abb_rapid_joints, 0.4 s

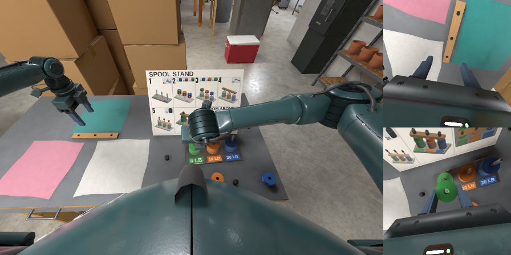R joints 78 21 -99 116 -131 86 99, 411 -24 947, 42 1 -91, 1 -100 -1, 44. L joints 85 57 -97 69 92 -79 -78, 525 435 955, -1 -1 -100, 100 1 -1, 67. Torso joints 465. Base. Head 0 50. Camera 106 0 1388, 64 0 -77, 0 -100 0
T_ROB_R: MoveAbsJ [78.5,21.4,-99.3,116.3,-130.8,86.0,99.0], vmax, fine, tool0;
T_ROB_R: g_MoveTo 44.4;
T_ROB_L: MoveAbsJ [85.0,56.9,-96.9,68.8,92.0,-79.1,-77.6], vmax, fine, tool0;
T_ROB_L: g_MoveTo 67.2;
Set_torso [464.9];
Set_base [0.0,0.0,0.0];
Set_head [0.0,50.4];

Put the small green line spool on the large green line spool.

T_ROB_R: MoveAbsJ [77.4,19.6,-100.4,108.6,-131.6,81.2,95.3], vmax, fine, tool0;
T_ROB_R: g_MoveTo 39.5;
T_ROB_L: MoveAbsJ [84.9,56.9,-96.9,68.8,91.9,-79.0,-77.5], vmax, fine, tool0;
Set_torso [465.8];
Set_head [0.0,50.2];
